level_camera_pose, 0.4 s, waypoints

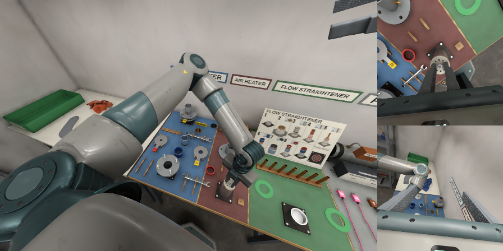R 321 29 352, -73 37 58, 54 -23 81, 128. L 197 618 225, 0 100 0, 62 0 -78, 22. Base. Camera 767, 0 71 70, 100 0 0
R580507338427537558554477581128 L549655306500600500562500422022 B500500500

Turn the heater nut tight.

R580507338427537558553477581128 L549655306500600500600500503022
